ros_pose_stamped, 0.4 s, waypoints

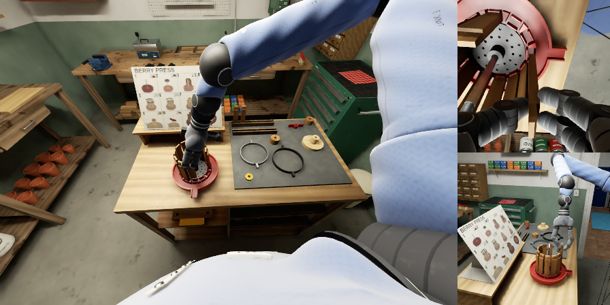R 511 70 1066, -1 37 -93, -100 8 4, 7, tips 0 -15 176, 15 14 178, -15 15 178. Base. Head -10 50. Camera 133 -19 1540, 63 -11 -77, -18 -98 0
pose: {position: {x: 0.5114, y: 0.0704, z: 1.0658}, orientation: {x: -0.663, y: 0.724, z: 0.143, w: 0.125}}
gripper: {position: 0.0070}
thumb: {thumb_x: 0.0000, thumb_y: -0.0152, thumb_z: 0.1762}
index: {index_x: 0.0152, index_y: 0.0138, index_z: 0.1779}
middle: {middle_x: -0.0152, middle_y: 0.0150, middle_z: 0.1777}
base: {forward: 0.0000, left: 0.0000, turn_left: 0.000}
head: {pan: -0.182, tilt: 0.870}

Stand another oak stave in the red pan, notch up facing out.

pose: {position: {x: 0.5132, y: 0.0707, z: 1.0460}, orientation: {x: -0.662, y: 0.725, z: 0.142, w: 0.128}}
gripper: {position: 0.0000}
thumb: {thumb_x: 0.0000, thumb_y: -0.0041, thumb_z: 0.1718}
index: {index_x: 0.0152, index_y: 0.0059, index_z: 0.1746}
middle: {middle_x: -0.0152, middle_y: 0.0068, middle_z: 0.1749}
base: {forward: 0.0003, left: 0.0007, turn_left: 0.000}
head: {pan: -0.170, tilt: 0.868}
